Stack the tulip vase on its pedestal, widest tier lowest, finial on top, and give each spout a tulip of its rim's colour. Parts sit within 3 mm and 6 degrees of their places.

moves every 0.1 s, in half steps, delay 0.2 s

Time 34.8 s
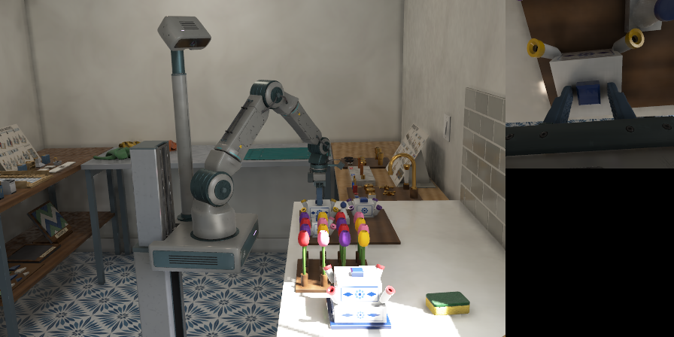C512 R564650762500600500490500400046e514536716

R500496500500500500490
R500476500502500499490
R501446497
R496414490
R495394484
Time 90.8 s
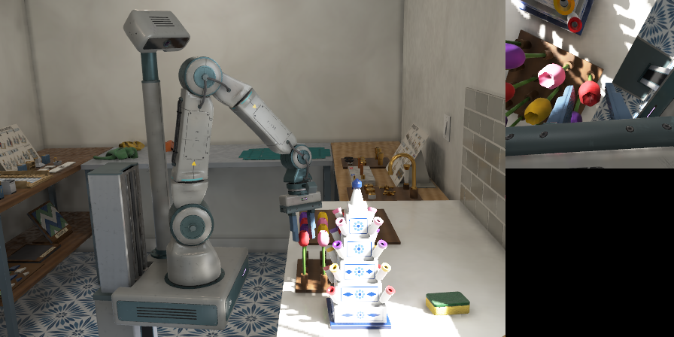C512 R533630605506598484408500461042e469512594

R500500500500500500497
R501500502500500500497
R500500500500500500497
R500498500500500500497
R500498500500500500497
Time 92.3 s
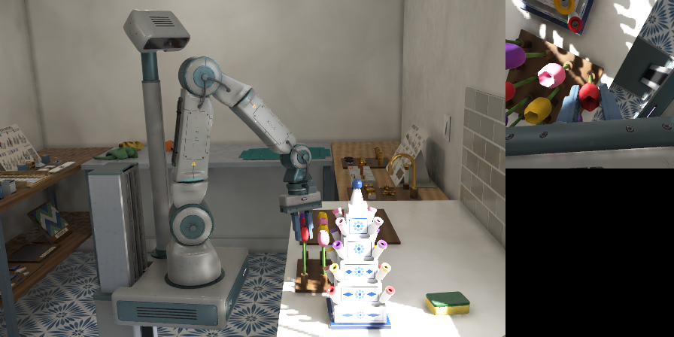C512 R533627605507599484408500461026e466511593

R487464456500498500500
R483474426504496502500
R481478404508494505500
R486480393511494507500
R493482394511492507500
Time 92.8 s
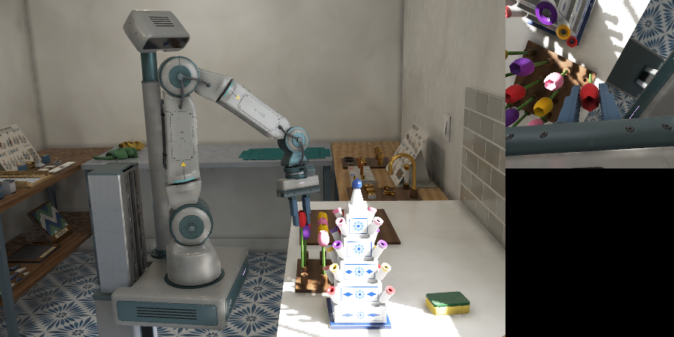C512 R530615595507599486409500459024e453511590

R502484393511490507500
R510486393511490507500
R520486394512490509500
R530486400512490509500
R542488404512490509500
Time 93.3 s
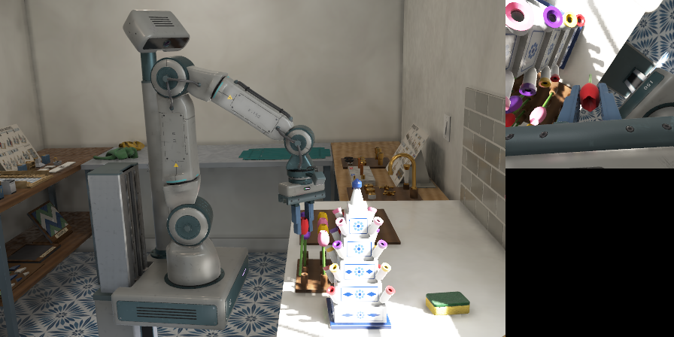C512 R530610564500600499412500452024e458511587

R551490408512490509500
R564492416512488509500
R573492425514488508500
R583494437514490508500e620548462
R592498448514490508500
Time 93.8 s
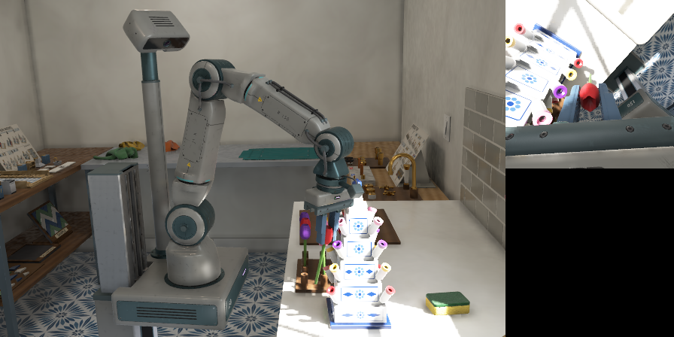C512 R541607541492599510417499444024e480514582

R601502462514490508500
R603504472511492507500
R607506486510492505500
R607508498510492505500
R597514509510492505500
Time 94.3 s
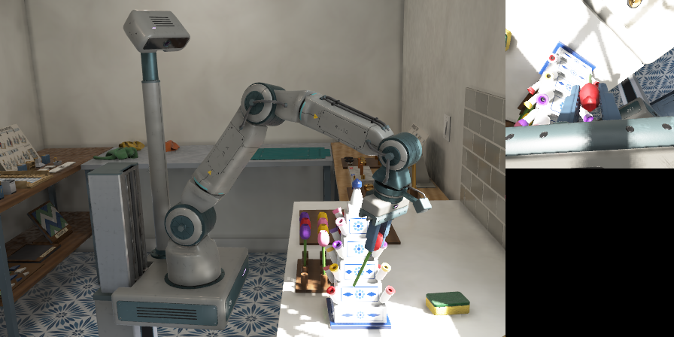C512 R567606528482596522423500436024e511531570

R582518515509494504500
R553518517506498501500
R526516515
R505508509
hold
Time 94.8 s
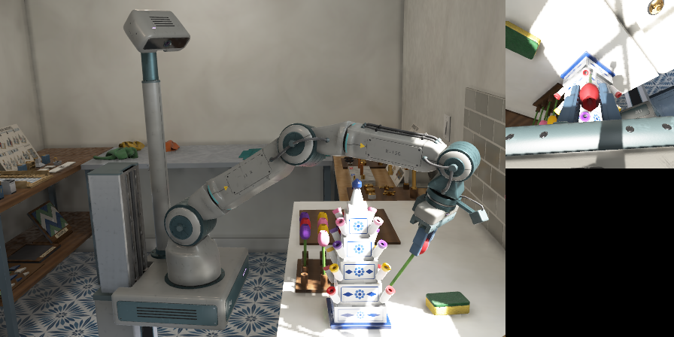C512 R590610530476593529427502432024e529554560

R500500500
hold
R501502502
R500508507
R497518514
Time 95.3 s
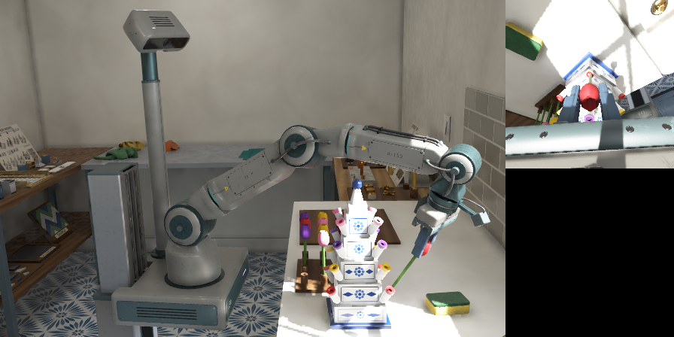C512 R591611531477593529427502432024e530554561

R492526517
R486532516
R486532516
R488530515
R490524511
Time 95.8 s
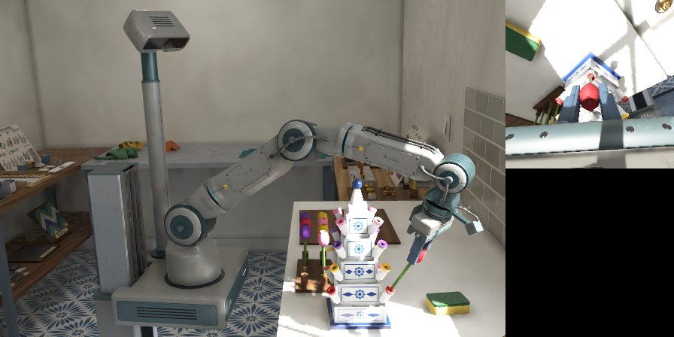C512 R589617535477593529427502432024e529551563

R493516507
hold
R498502501
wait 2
R500502500498500501520
hold
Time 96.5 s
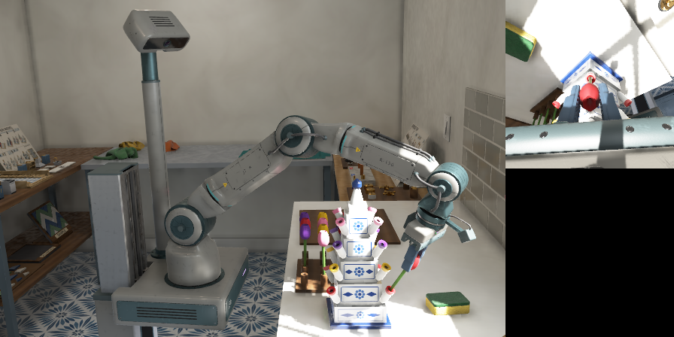C512 R587622537477593529427503432024e528549566

hold
R498500501
R502488499
R507464493
R510448489
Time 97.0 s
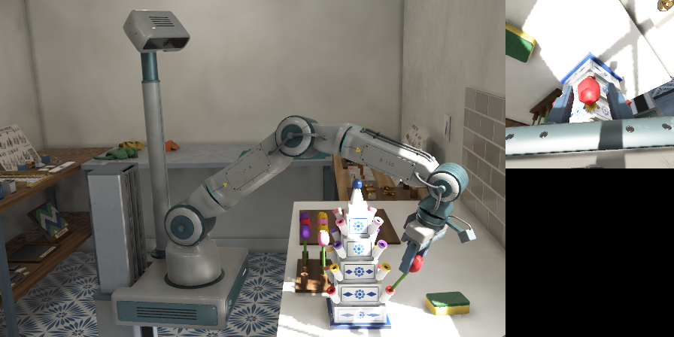C512 R587622537476593528427502432044e528549566

R508446490501498497500
R510448508499492494500
R514446538495482489500
R515450566494476483500
R510460581491472477500
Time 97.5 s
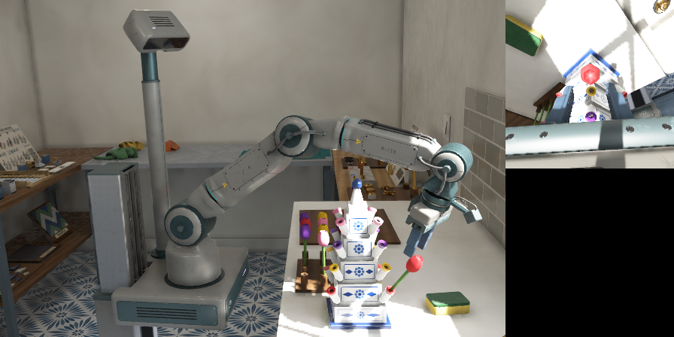C512 R589610536478594527428503430044e527548565

R505472581491470477500
R502480583491470477500
R501488582491472477500
R495494580491472477500
R491500578491470477500
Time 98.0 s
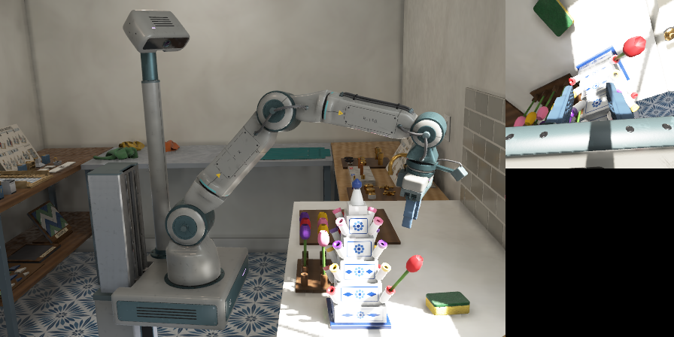C512 R591601556491598515450509414044e516533579

R488504576491470477500
R483508576493470476500
R478512575493470476500
R472518573491472477500
R466524570491472477500
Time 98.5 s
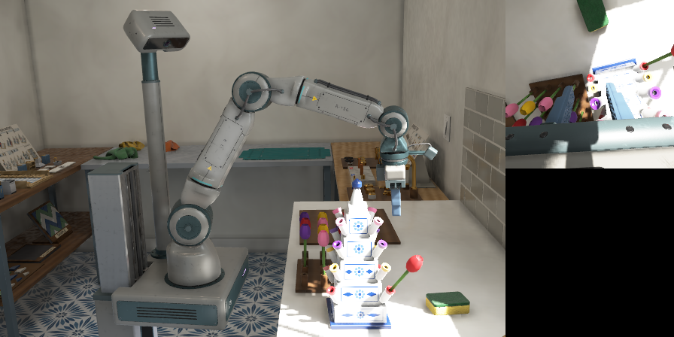C512 R589601578509599507478509403044e500521589

R457532568492470479500
R451542561492472479500
R457548545494476483500
R472546524495484489500
R487534510499492494500
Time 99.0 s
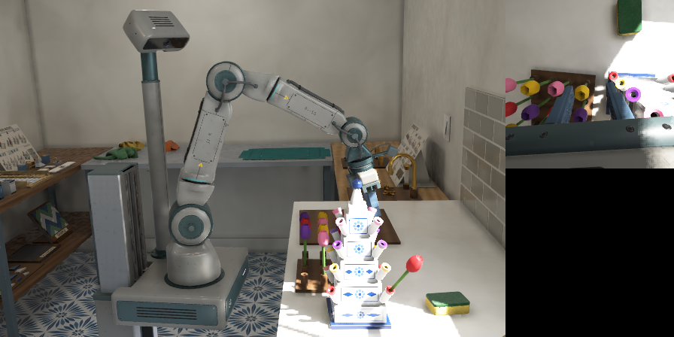C512 R578609596528596504507503400044e483515593

hold
hold
R499500498500500500500
hold
R500500500
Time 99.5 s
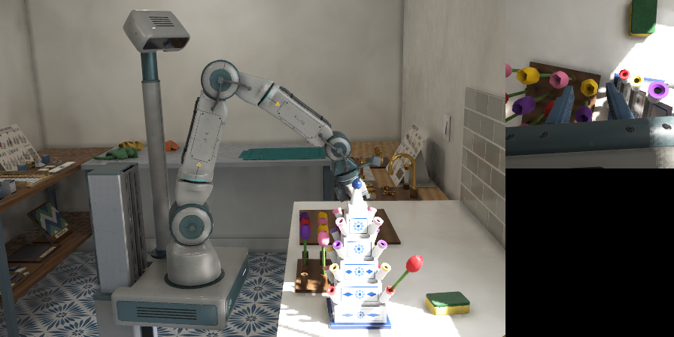C512 R574616600534594505515500401044e481514593

R501508502
R504526502
R504546502
R502562503
R501562502500500500497
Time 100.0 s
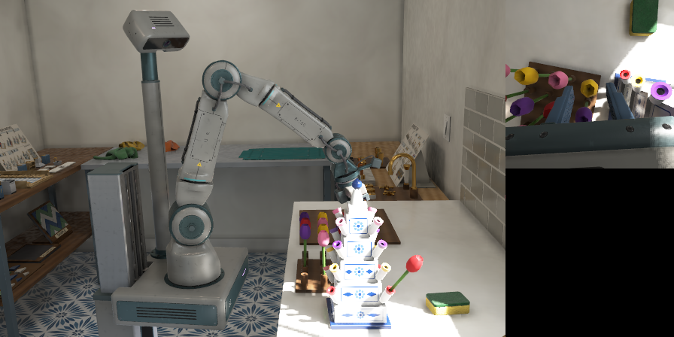C512 R575619600534594505515500401044e483515594

R500548500
R500528500500500500497
R499510498500500500497
R500500500500500500497
R500498500500500500497
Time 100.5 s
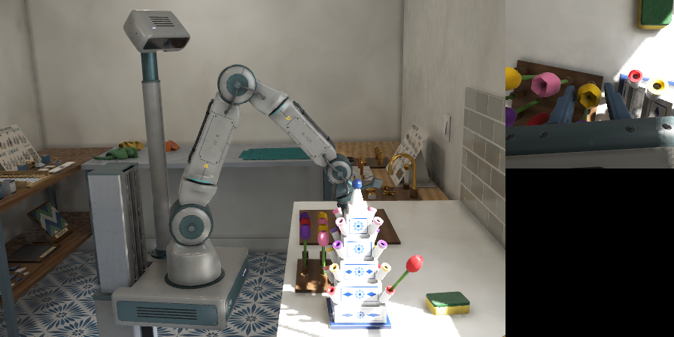C512 R575632601533594505515500401038e491518594

R500500500500500500497
R500500500500500500497
R500500500500500500497
R500500500500500500497
R499500498500500500497
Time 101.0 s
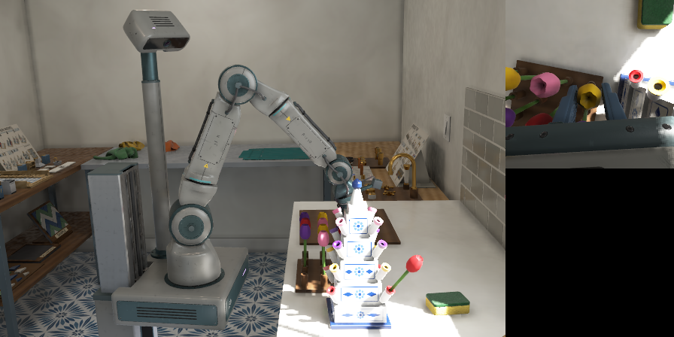C512 R575632601534594505515500401032e491518594

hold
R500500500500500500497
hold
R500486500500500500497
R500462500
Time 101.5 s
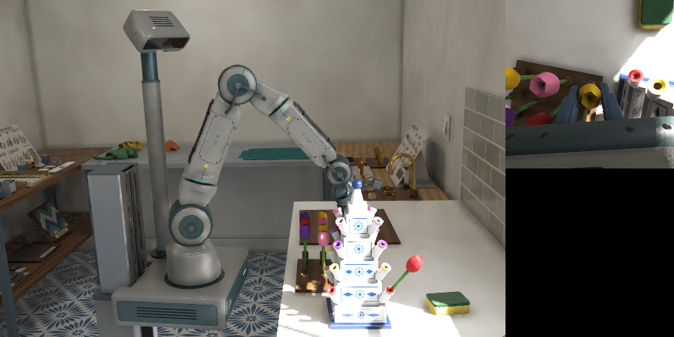C512 R575632600534594505515500401028e491518594

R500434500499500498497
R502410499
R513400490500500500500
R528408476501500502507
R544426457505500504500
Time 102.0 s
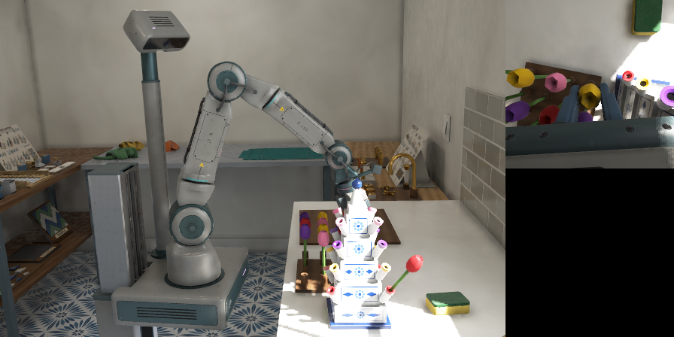C512 R575619600534594505515500401027e483515594

R556444438510500508507
R558460422515500512500
R552470412518500515507e570526476
R543478406519500516500
R535482404519500516507
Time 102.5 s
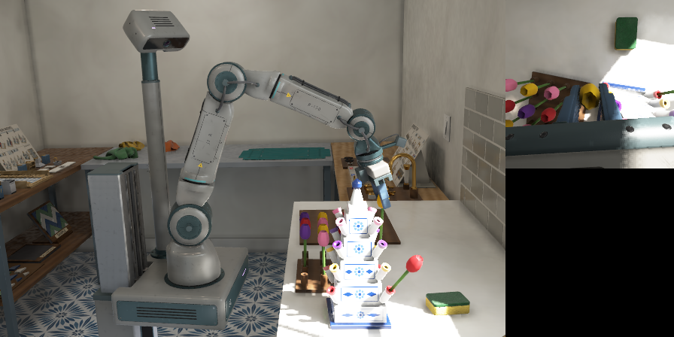C512 R588599585527596513514509401025e492518588

R526486397522500517500
R516488396522500517500
R506490395520500518500
R496492394520500518507
R487498398519500516500
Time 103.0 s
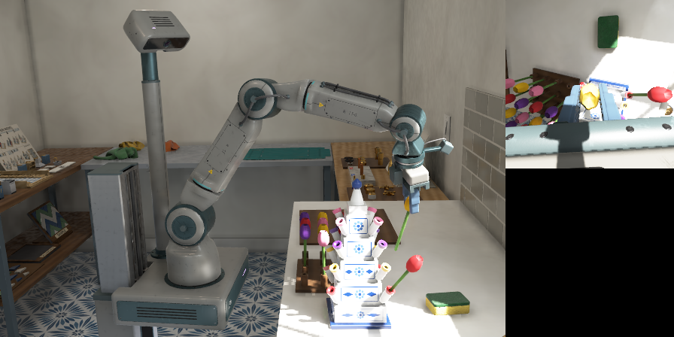C512 R595595561513595529511528405024e508527577

R477504409515500512500
R475510436510500508500
R477514470505500504500
R486514492
hold
